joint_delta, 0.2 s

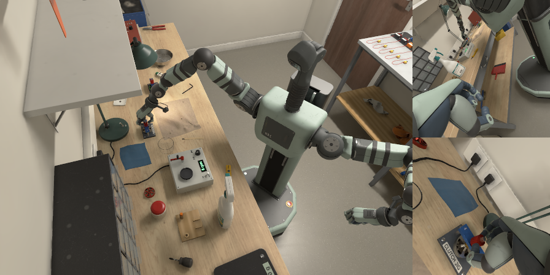R joints 154 30 -53 99 -25 -9 -24, 415 -578 58, -1 0 -100, 93 -36 -1, 10, tips 18 24 90, 14 56 92, 6 38 59, -9 35 53. L joints 57 116 140 111 84 -54 -149, 249 429 115, 0 0 -100, -34 94 0, 6, tips 14 -26 90, 15 -53 92, 5 -36 63, -9 -34 56. Torso joints 667. Base. Camera 924 238 1115, -48 -39 -79, -65 76 2

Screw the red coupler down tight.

R500500500500500501500501t490500500i509499500m500500499r500500500 L500500500500500500500499t500500500i500500500m500500499r500500500 B500500500
